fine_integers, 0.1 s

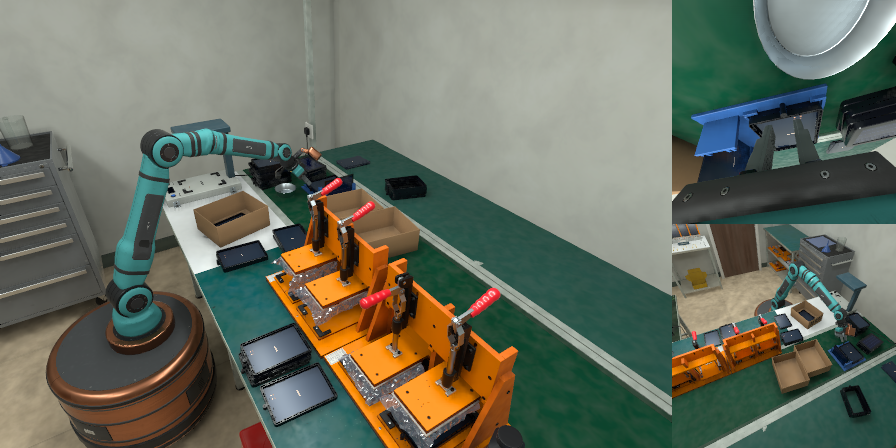R 953 200 69, 58 1 -82, -1 100 0, 27. Base. Camera 168 -1445 967, 42 73 -54, 86 -51 -1
95332,20004,6915,-95,25260,83,2659,0,0,0

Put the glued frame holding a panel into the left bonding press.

95461,19985,5558,-209,25268,106,2659,3,1,-1
